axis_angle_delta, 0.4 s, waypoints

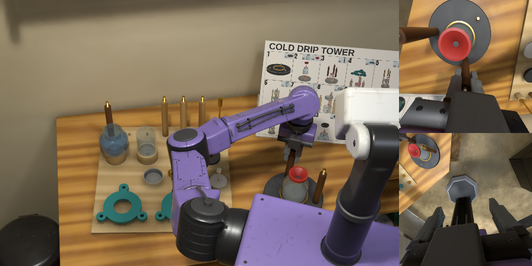R 342 -110 409, 0 0 -100, 0 -100 0, 94. L 569 123 121, 0 0 -100, -1 100 0, 19. Base. Camera -529 100 1377, 65 17 -74, 28 -96 2

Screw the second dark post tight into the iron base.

right position: 0.0 0.1 0.0; rotation: -0.71 -0.70 0.06 0.1
left position: 0.0 0.0 0.0; rotation: 0.01 0.00 -1.00 46.0; gripper: 2.9
base: 0.0 0.0 0.0
